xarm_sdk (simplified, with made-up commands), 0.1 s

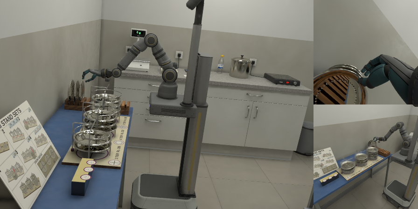R 621 33 1023, 69 0 -73, 73 0 69, 15, tips 13 26 104, 18 53 105, 4 53 105. Base. Camera 240 2097 1511, -5 -96 -29, -99 2 10
arm.set_servo_cartesian([621.4, 33.2, 1023.1, 136.5, 0.2, 90.0])
arm.set_gripper_position(154)
arm.move_thumb(12.8, 25.8, 104.3)
arm.move_index(17.6, 53.3, 105.5)
arm.move_middle(3.8, 52.7, 104.8)
base.move(0.0, 0.0, 0.0)

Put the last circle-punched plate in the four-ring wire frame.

arm.set_servo_cartesian([621.4, 33.3, 1022.7, 136.3, 0.0, 89.8])
arm.move_index(17.5, 53.4, 104.9)
